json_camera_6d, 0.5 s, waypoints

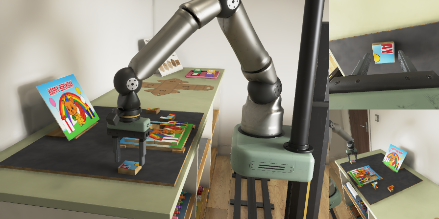R -99 141 986, -1 96 27, -96 -8 28, 63. Camera 1242, 0 -96 -26
{"arm": {"position": [-0.099, 0.141, 0.986], "rotation": [-0.293, 0.253, -0.922, -0.956, -0.084, 0.281], "gripper": 0.063}}

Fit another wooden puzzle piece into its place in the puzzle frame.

{"arm": {"position": [-0.099, 0.156, 0.990], "rotation": [-0.301, 0.252, -0.920, -0.953, -0.086, 0.289], "gripper": 0.063}}
